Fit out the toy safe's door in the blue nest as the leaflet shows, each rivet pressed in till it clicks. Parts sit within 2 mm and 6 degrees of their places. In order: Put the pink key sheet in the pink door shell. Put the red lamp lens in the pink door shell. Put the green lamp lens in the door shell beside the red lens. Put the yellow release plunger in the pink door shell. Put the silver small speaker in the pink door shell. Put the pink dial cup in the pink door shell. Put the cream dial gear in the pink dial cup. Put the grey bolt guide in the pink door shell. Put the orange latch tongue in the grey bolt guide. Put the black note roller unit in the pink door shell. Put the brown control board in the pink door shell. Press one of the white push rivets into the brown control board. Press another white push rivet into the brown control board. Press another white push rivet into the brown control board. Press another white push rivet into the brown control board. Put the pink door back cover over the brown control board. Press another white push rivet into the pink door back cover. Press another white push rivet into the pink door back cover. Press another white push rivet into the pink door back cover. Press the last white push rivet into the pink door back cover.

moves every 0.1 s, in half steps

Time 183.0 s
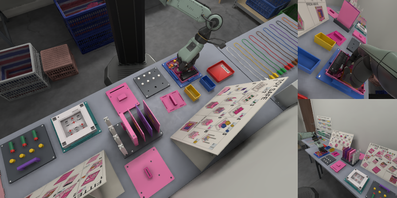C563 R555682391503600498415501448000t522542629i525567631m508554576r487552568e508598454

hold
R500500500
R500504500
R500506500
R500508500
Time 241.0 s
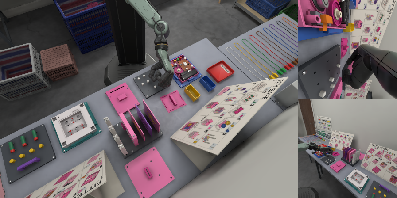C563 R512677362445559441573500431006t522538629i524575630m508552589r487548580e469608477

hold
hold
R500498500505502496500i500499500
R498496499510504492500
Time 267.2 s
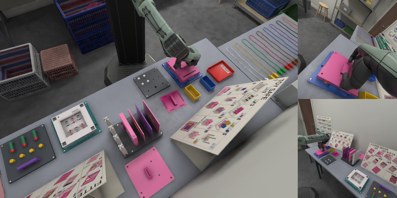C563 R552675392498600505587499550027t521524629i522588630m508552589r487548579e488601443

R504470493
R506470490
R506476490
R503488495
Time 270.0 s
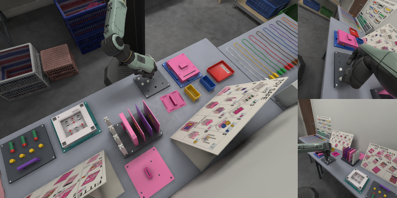C563 R499678377500600500600500503006t523538628i524575630m508552590r487548580e470606456

R500530512
R499530509500502500500
R500524504
R499518502
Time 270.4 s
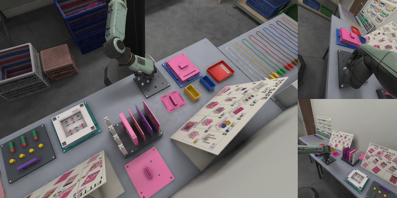C563 R499684379500600501600500502006t523538628i524575630m508552590r487548580e470606457

R500512500
R500506500
hold
hold
R500500500t500503500i500497500
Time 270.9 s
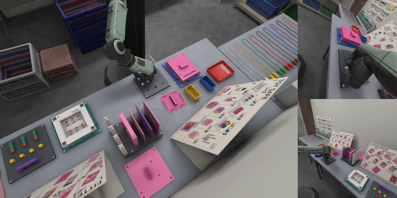C563 R499686379500600500600500502006t523538628i524575630m508552590r487548580e470606456

Rt500505500i500495500
Ri500495500
Rt500503500i501495500
Rt500502500i501495500
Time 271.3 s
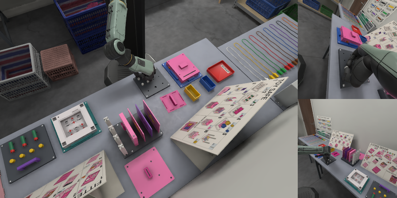C563 R499686379500600500600500502000t523543629i525569631m508552590r487548580e470606456

Rt500497500i501495500
Rt500499499i500499499
Rt500503498i500498498m500500498r500500498
Ri500498498m500500496r500500496
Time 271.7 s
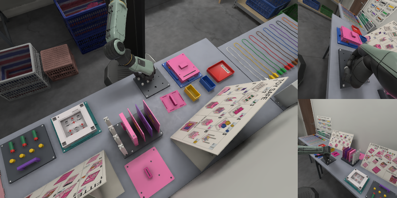C563 R499686379500600500600500502000t522542628i525567630m508552589r487548579e470606456

Rt500505499i500497499
Ri501496498m500500496r500500496
Rt501505498i501495498m500500496r500500497
Rt501506498m500500496r500500497
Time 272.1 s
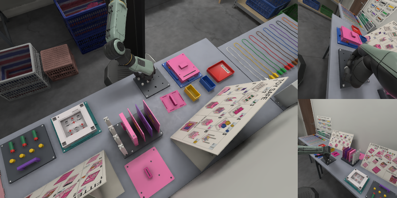C563 R499686379500600500600500502000t522542629i525567631m508553583r487548574e470606456

Rm500500496r500501497
hold
R500496500i501494497m500500496r500501497
R500486500t501506497r500501497
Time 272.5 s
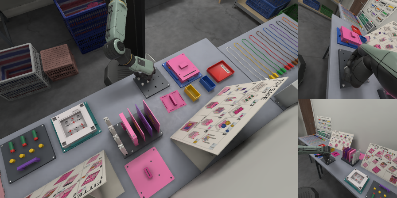C563 R499685379500600500600500502000t522543629i525567631m508553579r487550570e470606456

R504470500m500501497r500501497
R512456503500498500500m500501498r500501498
R534450506r500502498
R561456512500496500500
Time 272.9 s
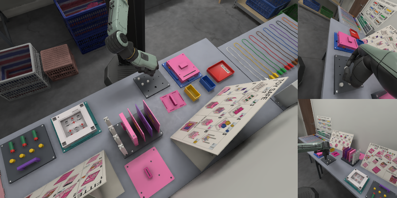C563 R504675380500600500600500503000t522543629i525567631m508554576r487552567e470607459

R582468515501494498500
R591480516501492498500
R591486516501492498500
R591488516501494498500
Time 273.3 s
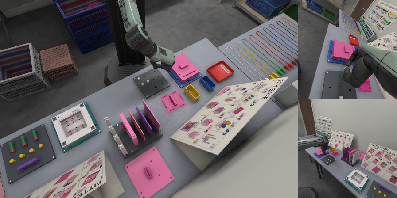C563 R524671384499600500600501509000t522543629i525567631m508554576r487552567e474607459

R593490517499494497500
R593490517499492497500
R595490518499492497500
R594490515499494497500
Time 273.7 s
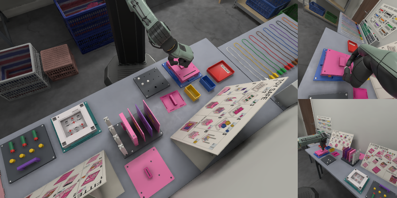C563 R546668387499600500599501515000t522543629i525567631m508554576r487552567e479606456

R593496517501494498500
R593500517501492498500
R579512516499494497500
R556526511499496497500
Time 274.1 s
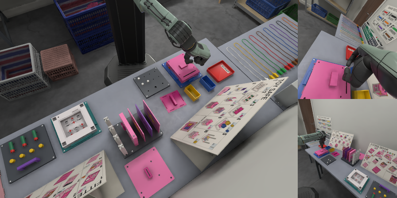C563 R564670390499600500598501520000t522543629i525567631m508554576r487552567e487603450

R532530505
R512526500
R501516498
hold
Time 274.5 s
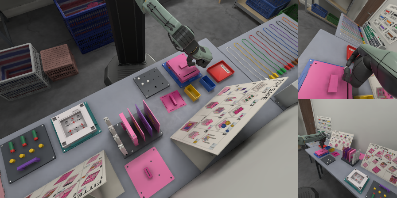C563 R567675390500600500598500520000t522543629i525567631m508554576r487552567e489602448

R497502501
hold
hold
R501506498
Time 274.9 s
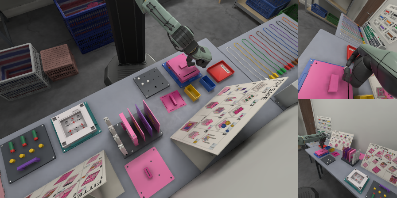C563 R567675391500600500598500520000t522543629i525567631m508554576r487552567e489603449

R501512498501500503500
R501512498
R500510500
R499508502
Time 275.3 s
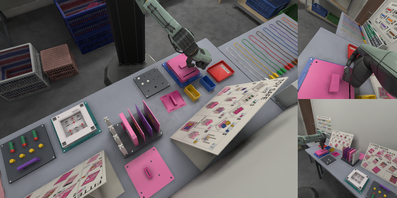C563 R567677390499600500598501520000t523543629i525567631m508554576r487552567e490602448

R500506500
hold
Rt500505498i501495498
Rt499503499i500497499m500500501r500499501
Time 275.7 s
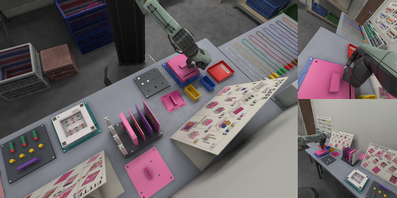C563 R567678390499600500598501520000t523543629i525567631m508554576r487552567e490602448

Rm500500502r500499503
Rm500500503r500499503
R500504500t500503498
R500508500
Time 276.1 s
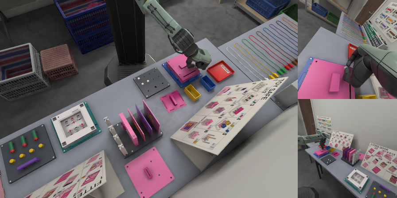C563 R567678390499600500598501520000t522543629i525567631m508554579r487551570e490602447

R499510502r500499501
R499512502t501505498i501496498
R499514502m500500499r500500499
R499514502t501506498i501495499m500500498r500501498
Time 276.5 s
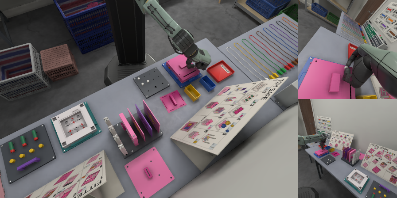C563 R567679390499600500598501520000t522542628i525567630m508554579r487551570e490602447

R499516502t501507498i501495499
Ri501494498m500500498r500501498
R499516502t501508497
R499516502502500501500
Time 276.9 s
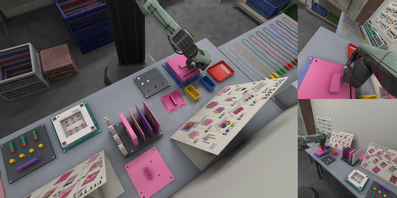C563 R567679390499600500598501520000t522542628i525566630m508554576r487552568e491602447

hold
hold
R499508502t500504499i500497499
R499502502t500501500i500499500
